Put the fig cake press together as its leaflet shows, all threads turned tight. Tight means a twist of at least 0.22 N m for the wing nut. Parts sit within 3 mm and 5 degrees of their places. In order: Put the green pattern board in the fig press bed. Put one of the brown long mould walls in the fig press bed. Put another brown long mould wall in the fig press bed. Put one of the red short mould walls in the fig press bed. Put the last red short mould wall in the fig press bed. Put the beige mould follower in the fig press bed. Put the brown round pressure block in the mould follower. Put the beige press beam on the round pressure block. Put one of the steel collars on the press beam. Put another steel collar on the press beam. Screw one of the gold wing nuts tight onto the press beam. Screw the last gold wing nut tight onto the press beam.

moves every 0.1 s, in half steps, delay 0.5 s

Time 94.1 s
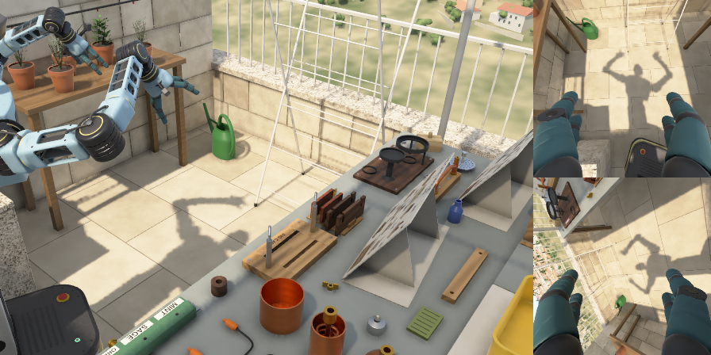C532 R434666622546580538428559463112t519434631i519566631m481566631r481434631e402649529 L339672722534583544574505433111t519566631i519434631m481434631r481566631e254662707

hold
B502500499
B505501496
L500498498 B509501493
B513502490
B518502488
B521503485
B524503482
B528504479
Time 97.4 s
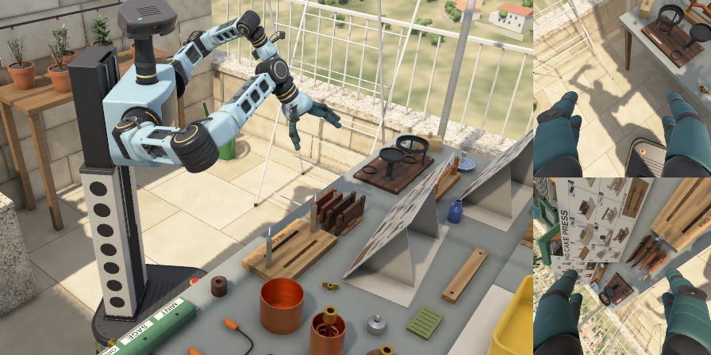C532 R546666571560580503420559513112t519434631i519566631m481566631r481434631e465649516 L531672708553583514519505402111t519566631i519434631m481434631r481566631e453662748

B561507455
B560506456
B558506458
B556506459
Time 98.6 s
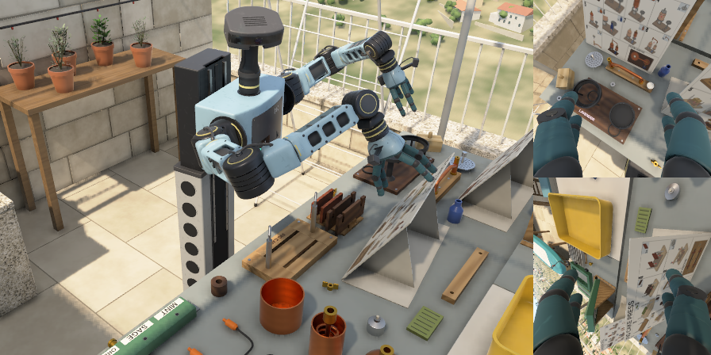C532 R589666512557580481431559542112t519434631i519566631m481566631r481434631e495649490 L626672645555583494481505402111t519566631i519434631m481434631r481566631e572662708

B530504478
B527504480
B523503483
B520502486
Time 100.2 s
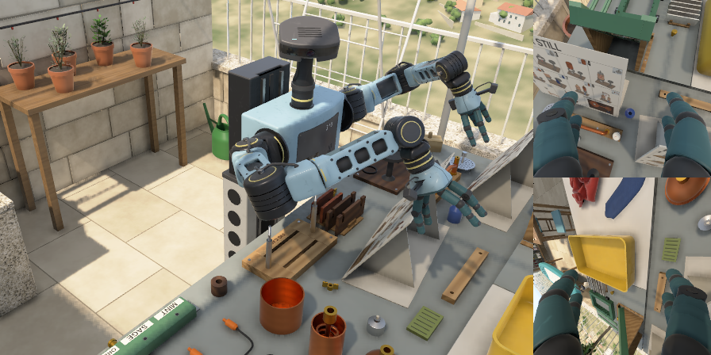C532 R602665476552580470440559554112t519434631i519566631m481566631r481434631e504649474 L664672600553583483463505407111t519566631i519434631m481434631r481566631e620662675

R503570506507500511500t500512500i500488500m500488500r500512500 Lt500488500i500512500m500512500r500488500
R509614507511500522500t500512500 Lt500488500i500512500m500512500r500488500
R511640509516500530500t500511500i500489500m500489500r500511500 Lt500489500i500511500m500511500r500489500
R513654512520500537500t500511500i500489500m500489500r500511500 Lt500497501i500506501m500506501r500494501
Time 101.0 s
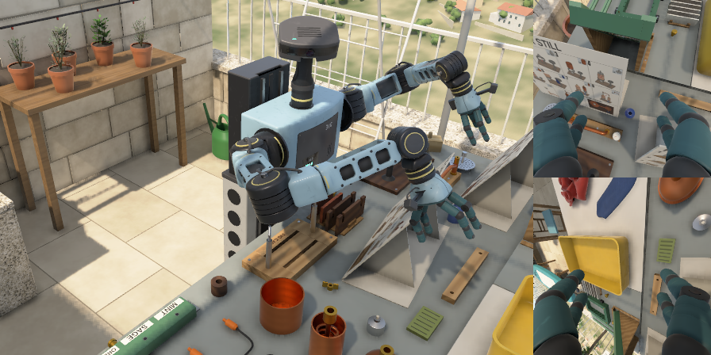C532 R604682477543587475434549558090t519447631i519554631m481554631r481446631e508654474 L664672600553583483463505407090t519553631i519446631m481446631r481554631e620662675

R511654511520500535500t500519498i500473496m500473496r500527496 Li500491499m500491499r500509499
R509632511515500526500t500505499i500493499m500493499r500507499
R505602509510500517500t500493500i500508499m500508499r500492499
R501558504505500509500
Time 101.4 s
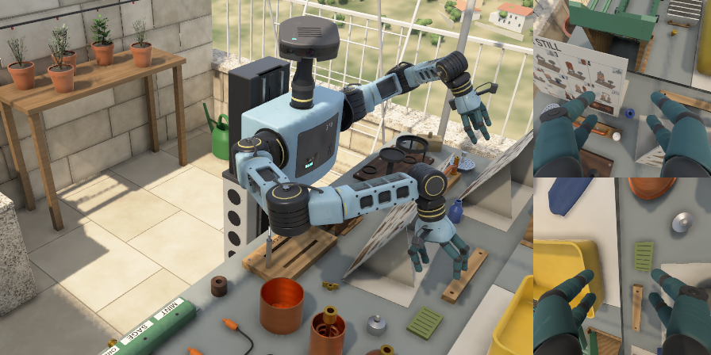C532 R606711480520597489425523562070t519457631i519543632m481543632r481457632e519663476 L664672600553583483463505407068t519544632i519459632m481459632r481540632e620662675

R500524502i500511500m500511500r500489500
R498506500
hold
hold
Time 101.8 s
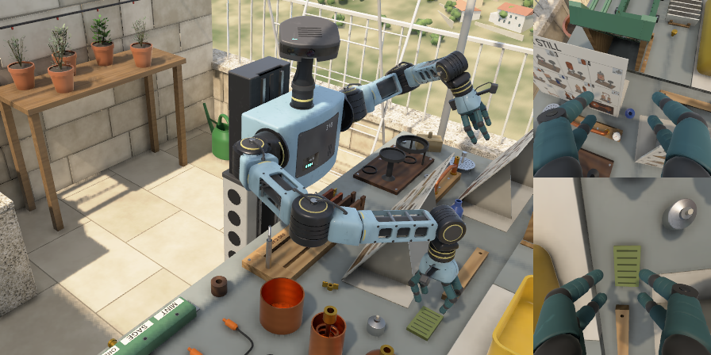C532 R607734481503600498423503564045t519468630i519529631m481529631r481471631e530673482 L664672600553583483463505407080t519548631i519452632m481452632r481548632e620662675

hold
hold
hold
R498498498
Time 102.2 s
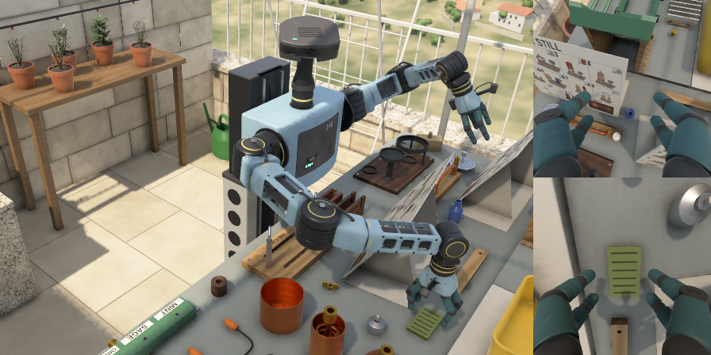C532 R608739482500600500423500564069t519457631i519543631m481543631r481457631e531675483 L664672600553583483463505407081t519549631i519451631m481451631r481549631e620662675

hold
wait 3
R496502501
R496508501
R496512501
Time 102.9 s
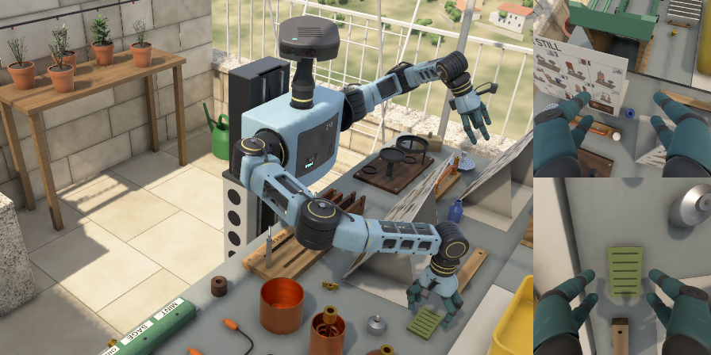C532 R608739482500600500423500564069t519457631i519543631m481543631r481457631e531675483 L664672600553583483463505407081t519549631i519451631m481451631r481549631e620662675

R496514501500498500500
R498514502
R498514502
R496512500
R496512500
R496512500
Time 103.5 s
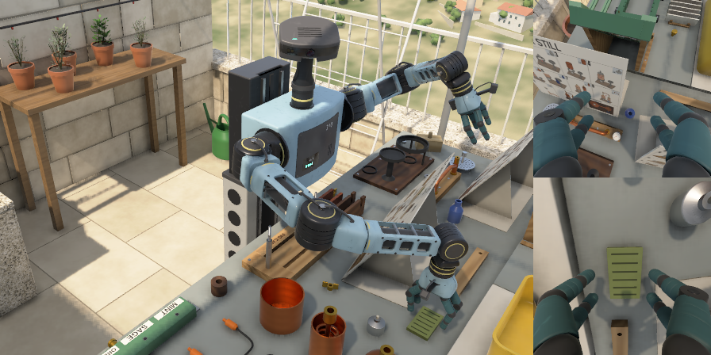C532 R608741482500600500423500564069t519457631i519543631m481543631r481457631e531676483 L664672600553583483463505407081t519549631i519451631m481451631r481549631e620662675

R498514502
R498514502
R498512502
R496512500
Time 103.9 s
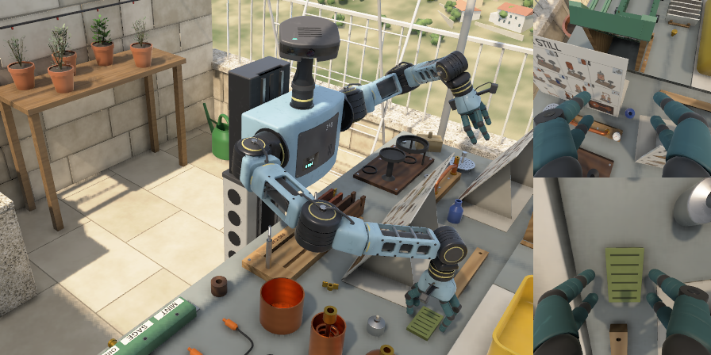C532 R607744482500600500422500563069t519457631i519543631m481543631r481457631e531677483 L664672600553583483463505407081t519549631i519451631m481451631r481549631e620662675

R496512500
R496514500
R498514502
R498514502
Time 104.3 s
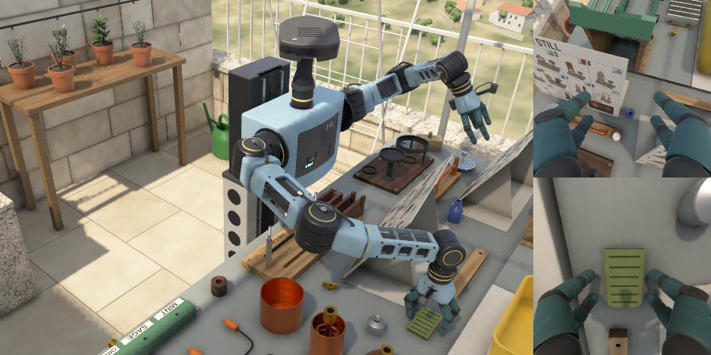C532 R608746482500600500422500563069t519457631i519543631m481543631r481457631e532678484 L664672600553583483463505407081t519549631i519451631m481451631r481549631e620662675

R498510500
hold
hold
hold
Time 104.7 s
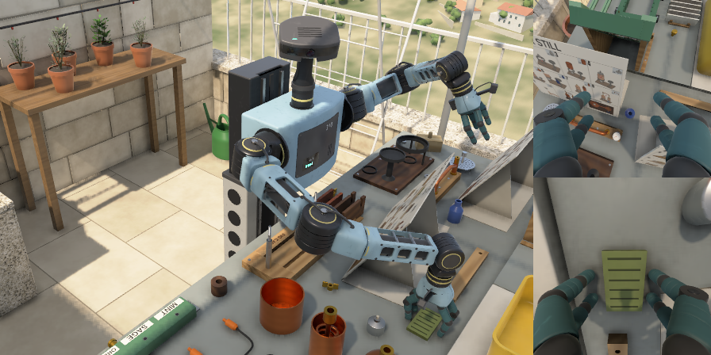C532 R607748482500600500422500563069t519457631i519543631m481543631r481457631e532679484 L664672600553583483463505407081t519549631i519451631m481451631r481549631e620662675

R498502500
R496500500
R496498500
hold
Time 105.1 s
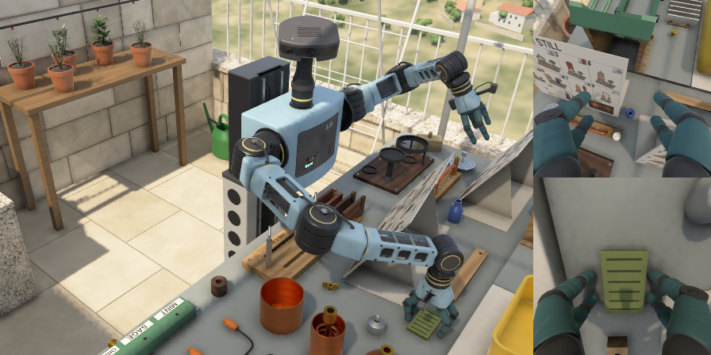C532 R607749482500600500422500563069t519457631i519543631m481543631r481457631e532679484 L664672600553583483463505407081t519549631i519451631m481451631r481549631e620662675

Rm500500501
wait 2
R498476500 Lt500496500i500504500m500504500r500496500
R498452500m500500499e499470494
R498438500e499468494 Lt500496500i500504500m500504500r500496500
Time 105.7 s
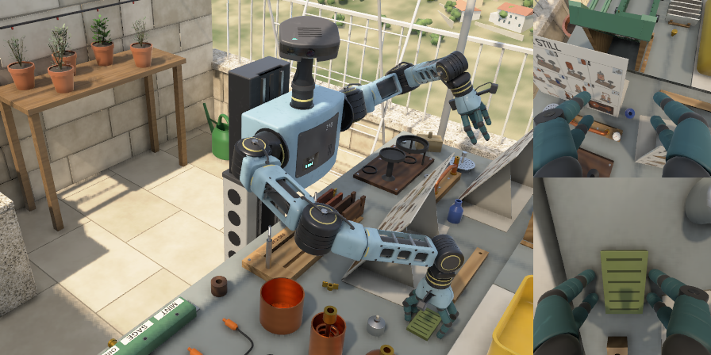C532 R607749482500600500422500563070t519457631i519543631m481543631r481457631e532679484 L664672600553583483463505407081t519549631i519451631m481451631r481549631e620662675

R496440501e499468494 Lt500497500i500506500m500506500r500494500
R498460500e500482498 Lt500487499i500520499m500520499r500480499
R498480500 Lt500495500i500507500m500507500r500493500
Lt500503500i500496500m500496500r500504500
Li500490500m500490500r500510500
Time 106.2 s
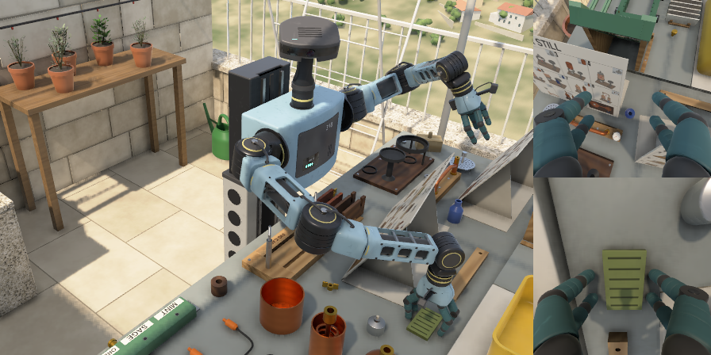C532 R607744482500600500422500563070t519457631i519543631m481543631r481457631e531676483 L664672600553583483463505407076t519546631i519454631m481454631r481546631e620662675

hold
hold
R496502500
R496506500
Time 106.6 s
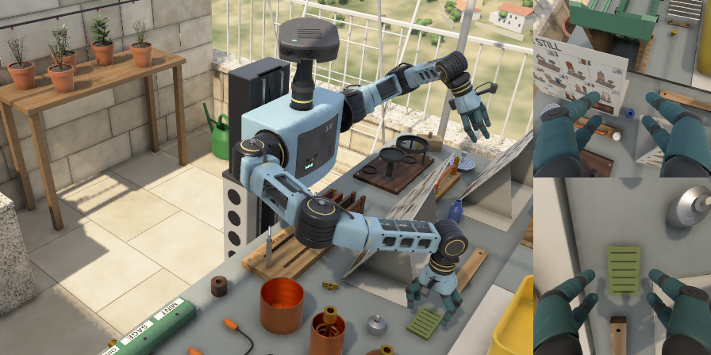C532 R607738482500600500422500563070t519457631i519543631m481543631r481457631e531673483 L664672600553583483463505407059t519539631i519463631m481463631r481537631e620663675

R496510500
R498512500
R498512500
R498512502
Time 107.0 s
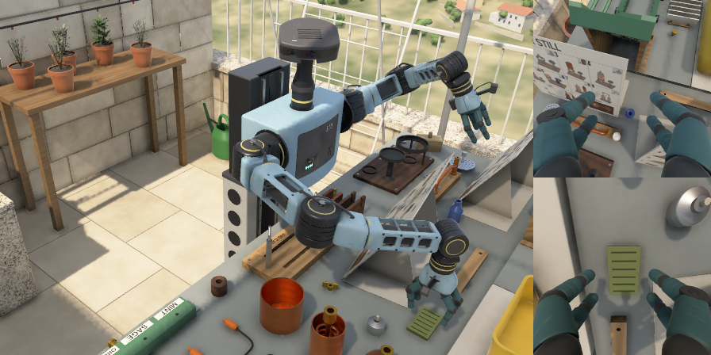C532 R607738482500600500422500563070t519457631i519543631m481543631r481457631e531673483 L664672600553583483463505407072t519544631i519456631m481456631r481544631e620663675

R496514501
R496514501
R496514500
R498512500
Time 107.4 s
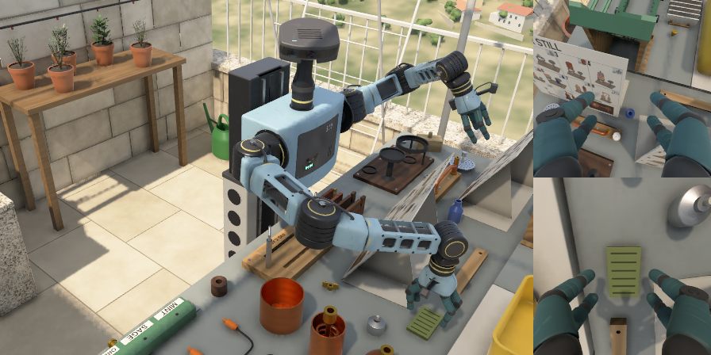C532 R607740482500600500422500563070t519457631i519543631m481543631r481457631e531674483 L664672600553583483463505407072t519544631i519456631m481456631r481544631e620663675

R498514500
R498514500
R496514500
R496512500
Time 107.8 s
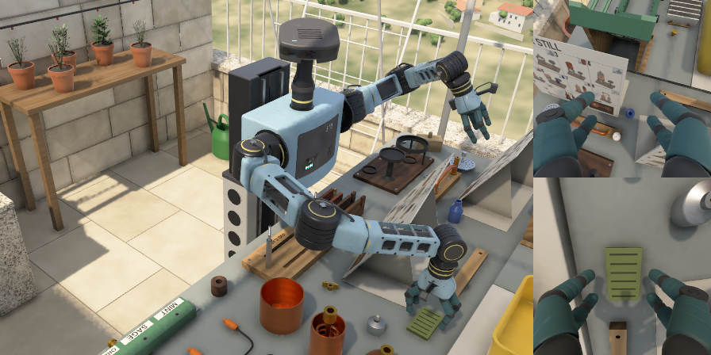C532 R607742482500600500422500563070t519457631i519543631m481543631r481457631e531675483 L664672600553583483463505407072t519544631i519456631m481456631r481544631e620663675

R498512500
R498512500
R498514502
R496514501
